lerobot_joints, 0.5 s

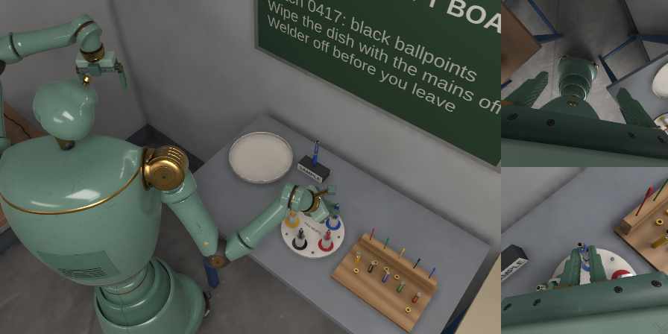R joints -19 18 87 117 61 -99 36, 82 -728 957, 23 -67 -71, -94 -33 0, 14. L joints 129 11 -92 89 -98 117 -140, 412 -1 1201, 0 0 -100, 0 -100 0, 110. Torso joints 327. Base. Camera -676 -495 2166, 61 2 -79, 0 -100 -3
{"right_j1.pos": -19.2, "right_j2.pos": 17.6, "right_j3.pos": 87.0, "right_j4.pos": 117.3, "right_j5.pos": 60.8, "right_j6.pos": -99.5, "right_j7.pos": 36.4, "right_grip.pos": 13, "left_j1.pos": 129.1, "left_j2.pos": 11.3, "left_j3.pos": -91.7, "left_j4.pos": 89.2, "left_j5.pos": -97.8, "left_j6.pos": 116.5, "left_j7.pos": -140.1, "left_grip.pos": 100, "t1.pos": 327.1, "forward.pos": 0.0, "left.pos": 0.0, "turn_left.pos": 0.0}

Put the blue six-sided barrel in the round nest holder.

{"right_j1.pos": -18.2, "right_j2.pos": 14.7, "right_j3.pos": 85.3, "right_j4.pos": 115.2, "right_j5.pos": 56.8, "right_j6.pos": -93.4, "right_j7.pos": 32.0, "right_grip.pos": 0, "left_j1.pos": 129.1, "left_j2.pos": 11.3, "left_j3.pos": -91.7, "left_j4.pos": 89.3, "left_j5.pos": -97.8, "left_j6.pos": 116.5, "left_j7.pos": -140.1, "left_grip.pos": 100, "t1.pos": 327.1, "forward.pos": 0.1, "left.pos": 0.0, "turn_left.pos": 0.0}
